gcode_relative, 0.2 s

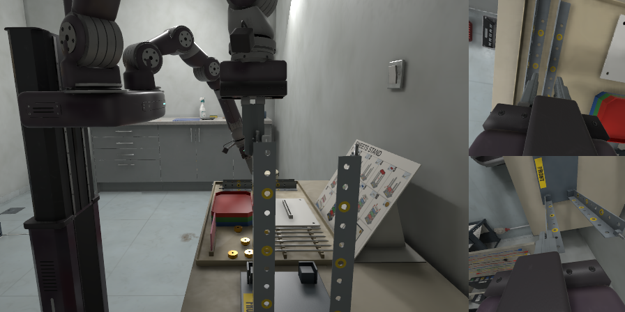R 397 -438 363, 0 -14 -99, 100 -1 0, 2. L 448 482 96, 35 1 -94, 0 -100 -1, 34. Base. Camera 371 -900 444, -1 98 -20, 100 0 -1

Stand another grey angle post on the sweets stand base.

T1 G91 G1 X-0.5 Y0.0 Z-11.1 A0.0 B0.0 C0.0 S0.2
T2 G91 G1 X9.9 Y-0.1 Z-26.6
